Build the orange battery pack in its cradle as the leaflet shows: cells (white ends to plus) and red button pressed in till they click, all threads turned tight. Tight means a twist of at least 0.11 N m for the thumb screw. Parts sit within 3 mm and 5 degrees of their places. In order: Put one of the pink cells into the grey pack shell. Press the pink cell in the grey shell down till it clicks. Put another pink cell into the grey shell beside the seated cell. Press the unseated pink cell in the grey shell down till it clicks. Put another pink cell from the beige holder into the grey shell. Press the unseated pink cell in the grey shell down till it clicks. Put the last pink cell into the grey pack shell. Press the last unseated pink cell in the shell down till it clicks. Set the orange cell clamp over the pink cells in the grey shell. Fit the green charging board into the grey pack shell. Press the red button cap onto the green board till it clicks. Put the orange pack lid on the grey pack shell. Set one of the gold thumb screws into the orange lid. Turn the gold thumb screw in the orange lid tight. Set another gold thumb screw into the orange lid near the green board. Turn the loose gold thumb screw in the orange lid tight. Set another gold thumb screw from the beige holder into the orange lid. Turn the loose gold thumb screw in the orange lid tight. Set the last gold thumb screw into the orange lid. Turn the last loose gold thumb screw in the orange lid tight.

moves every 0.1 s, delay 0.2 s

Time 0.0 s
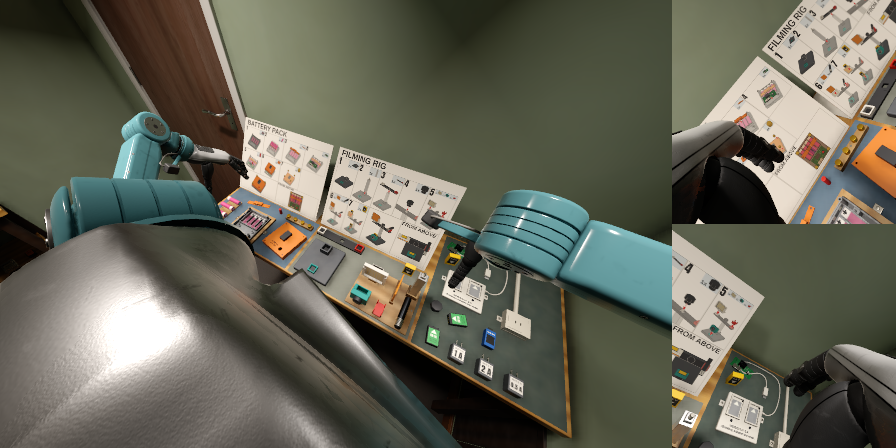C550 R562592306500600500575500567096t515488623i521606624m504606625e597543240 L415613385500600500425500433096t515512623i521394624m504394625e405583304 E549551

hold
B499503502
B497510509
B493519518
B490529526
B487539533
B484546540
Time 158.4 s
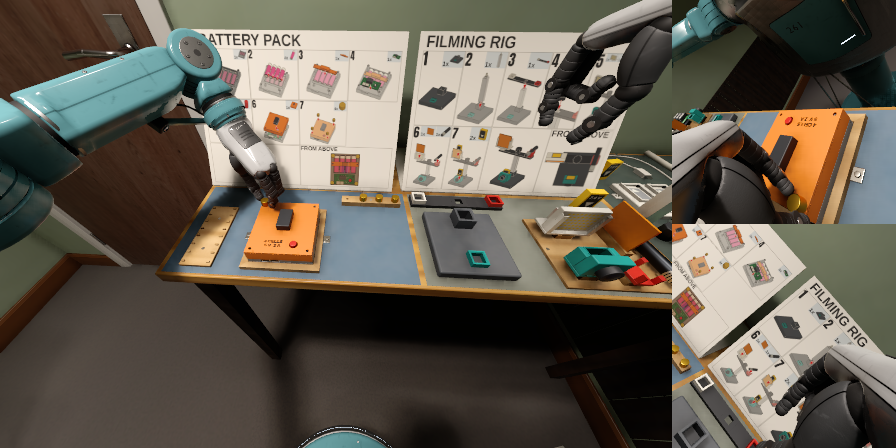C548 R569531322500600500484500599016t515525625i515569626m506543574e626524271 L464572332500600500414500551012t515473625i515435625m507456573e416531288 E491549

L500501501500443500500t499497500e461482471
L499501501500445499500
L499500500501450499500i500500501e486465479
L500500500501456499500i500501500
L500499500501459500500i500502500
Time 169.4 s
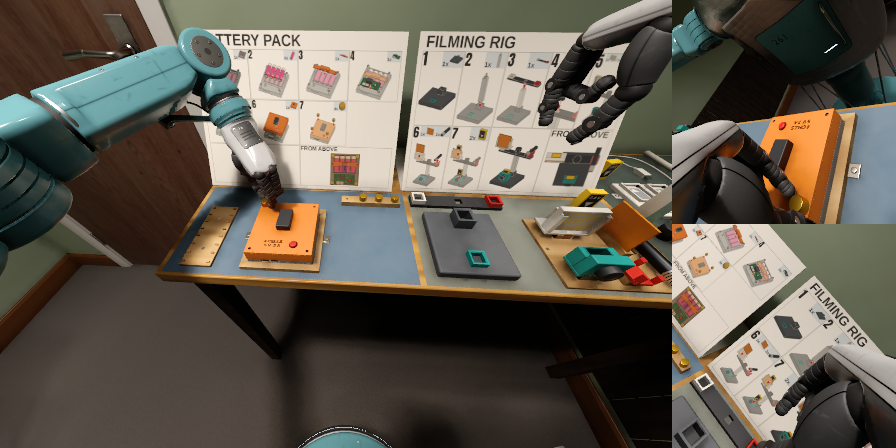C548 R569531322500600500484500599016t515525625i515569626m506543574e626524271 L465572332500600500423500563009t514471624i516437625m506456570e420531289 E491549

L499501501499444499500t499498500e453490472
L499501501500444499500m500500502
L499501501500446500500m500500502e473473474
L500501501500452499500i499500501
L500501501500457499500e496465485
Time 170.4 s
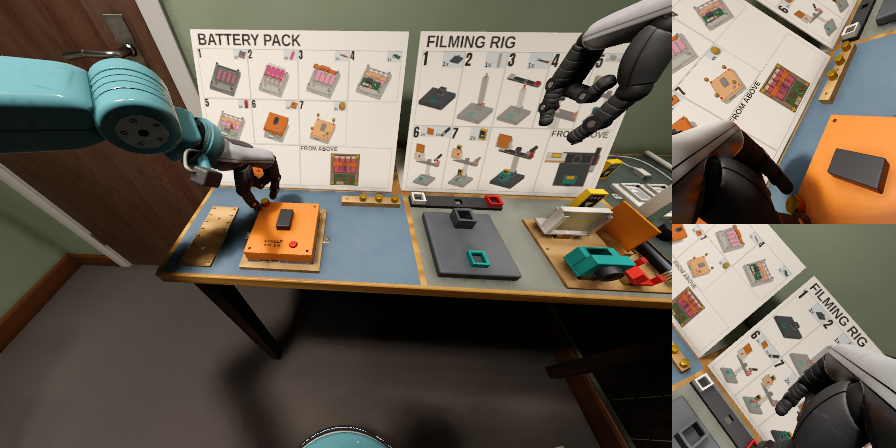C548 R569531322500600500484500599016t515525625i515569626m506543574e626524271 L464573332500600499451499413012t514472625i515434626m507456574e394509269 E491549

L502500500501461500500
L503499500501481500500t507499500
Lt511499500
Lt513499500
Lt514499501
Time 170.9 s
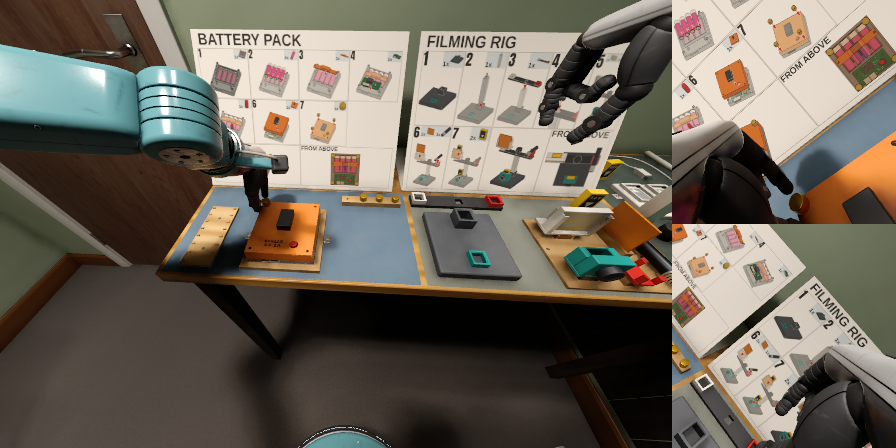C548 R569531322500600500484500599016t515525625i515569626m506543574e626524271 L463573333500600500508500400012t507472624i515434626m507456574e403505273 E491549

Lt511496501i501505500
Lt509495501i501506500
L505500499t508494501i501506500
Lt508493500i501506500
Lt508492500i500506500
Lt508492500i500506500
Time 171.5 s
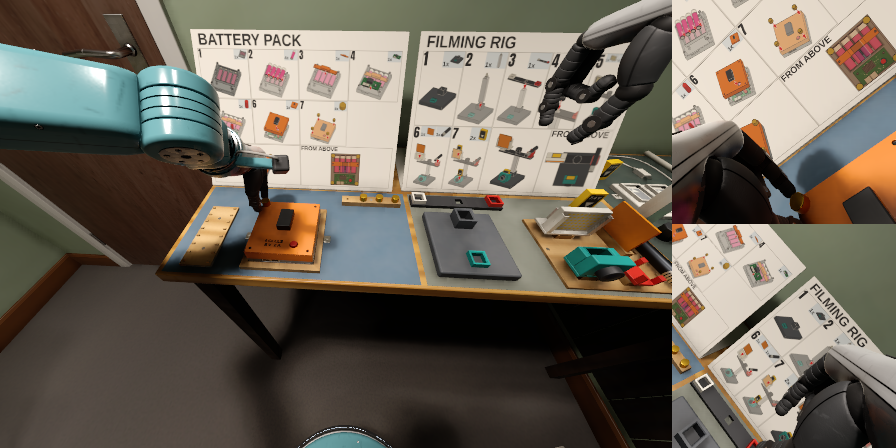C548 R569531322500600500484500599016t515525625i515569626m506543574e626524271 L463573333499600500508500400008t507471624i516439626m507456574e403505274 E491549

Lt509492500i500501499
Lt508492500i500500499
Lt508492500
Lt508494499i500503499
Lt509486495i503515495m500500499
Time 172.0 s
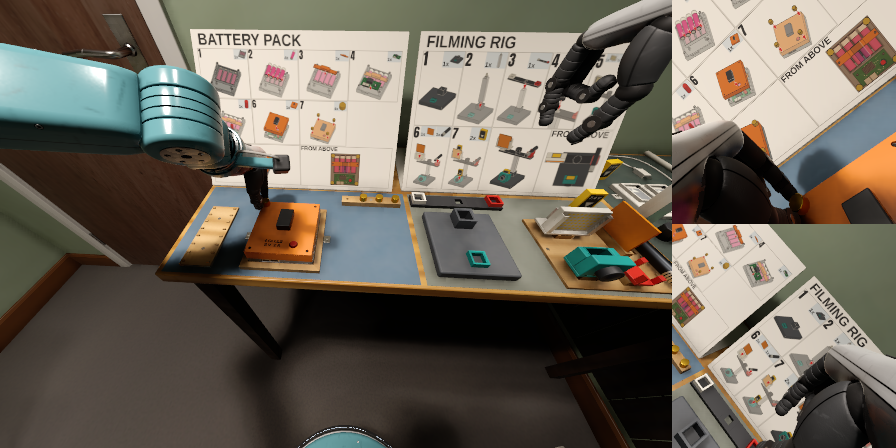C548 R569531322500600500484500599016t515525625i515569626m506543574e626524271 L463573333499600500509500400001t507465624i516442626m507456574e404505274 E491549

Lt510476490i505525489m500500497
L503500500500503499500t511471487i506530485
L504500500499513499500m500500497
L504501498499522499500i505525487m500500497
L504501496499526499500t510484492m500500497
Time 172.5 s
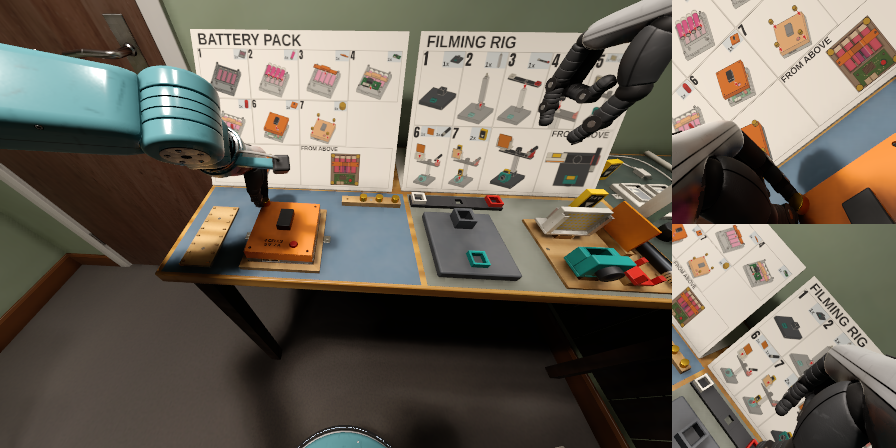C548 R569531322500600500484500599016t515525625i515569626m506543574e626524271 L463572333499600501508501400000t508456622i516446624m507456571e403505273 E491549

L503501496499526500500m500500497
L503501496499523500500m500500497
L503501496499521500500m500500497
L502501496499520499500m500500497
L502502496499520499500m500500497e493506497
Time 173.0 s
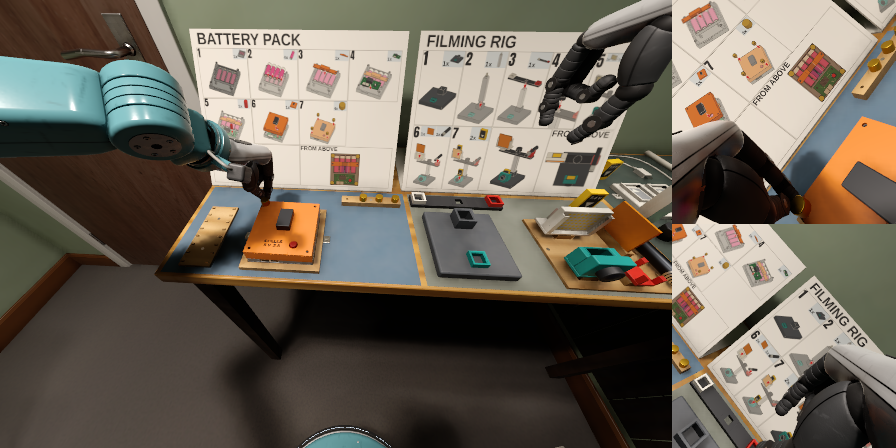C548 R569531322500600500484500599016t515525625i515569626m506543574e626524270 L464572334500600501471501404000t508449619i517448624m507456568e396510270 E491549

L501502495499520500500m500500497e494507498
L501501495499520500500
L501502496498520500500
L501502496499517500500m500500499
L500502496499510500500
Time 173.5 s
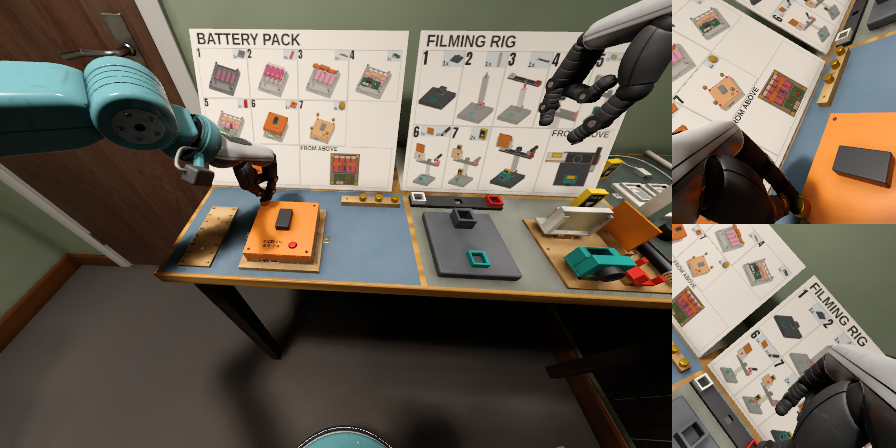C548 R569531322500600500484500599016t515525625i515569626m506543574e626524270 L464572333500600501437501423000t508449619i517448624m507455564e392514269 E491549

Lt507511505i499495501m500501502
Lt507509505i499498501m500502511
L500502496499501500500t508498500i501509496m500502508
Lt510487494i504522490m500500503
Lt510482491i505526487m500500497
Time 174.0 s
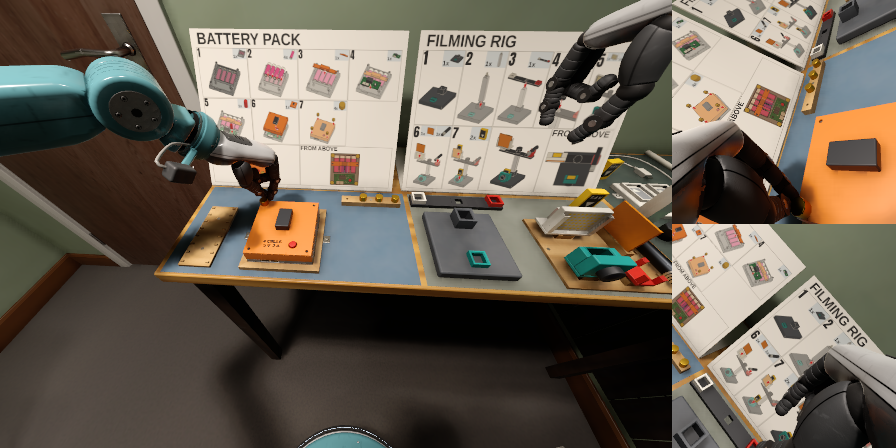C548 R569531322500600500484500599016t515525625i515569626m506543574e626524270 L465572334500600501425501433000t508450620i517445625m507456566e392517270 E491549

L500500499500500500500
Lm500500497
Lm500500497
L498500498
Lm500500497
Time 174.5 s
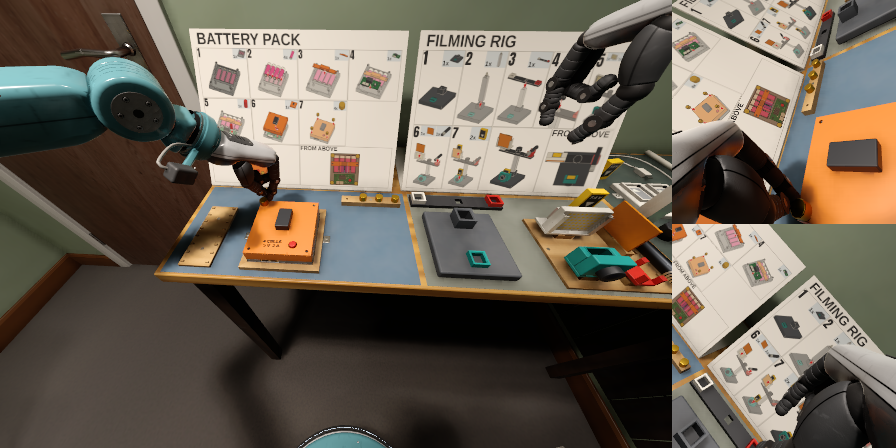C548 R569531322500600500484500599016t515525625i515569626m506543574e626524270 L465572334500600502425502434000t508448619i518450624m507456568e392518270 E491549

Lt509487494i503519490m500500498
Lt508502500i501505496m500500502
Lt504519503i499489501m500502504
L499500498t503523504i498483503m500501504
Lt503523504m500500506
Lt505521505i499491502
Lt508517503m500500502
